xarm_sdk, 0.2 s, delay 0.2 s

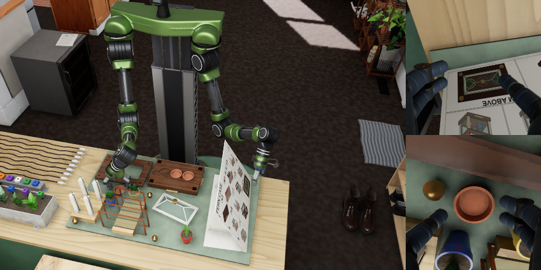R 587 -110 873, 0 0 -100, -33 94 0, 64, tips 0 -41 146, 12 40 146, -12 40 146. L 436 559 947, -1 0 -100, 97 -24 -1, 63, tips 0 41 145, 12 -39 147, -12 -40 147. Base. Camera 1598 513 2301, -71 -14 -69, -21 98 1
right.set_servo_cartesian([586.6, -110.0, 872.8, 179.8, -0.2, -160.9])
right.set_gripper_position(434)
right.move_thumb(0.0, -41.3, 145.5)
right.move_index(11.5, 40.2, 146.5)
right.move_middle(-11.5, 40.2, 146.5)
left.set_servo_cartesian([436.3, 558.9, 947.3, -179.5, -0.1, 75.9])
left.set_gripper_position(427)
left.move_thumb(0.0, 40.9, 145.4)
left.move_index(11.5, -39.1, 146.7)
left.move_middle(-11.5, -40.1, 146.8)
base.move(0.0, 0.0, 0.0)

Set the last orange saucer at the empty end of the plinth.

right.set_servo_cartesian([586.4, -110.6, 853.8, 179.8, -0.2, -160.8])
right.set_gripper_position(437)
right.move_thumb(0.0, -41.1, 145.4)
right.move_index(11.5, 40.5, 146.5)
right.move_middle(-11.5, 40.5, 146.5)
left.set_gripper_position(426)
left.move_thumb(0.0, 40.6, 145.4)
left.move_index(11.5, -38.8, 146.8)
left.move_middle(-11.5, -39.7, 146.8)
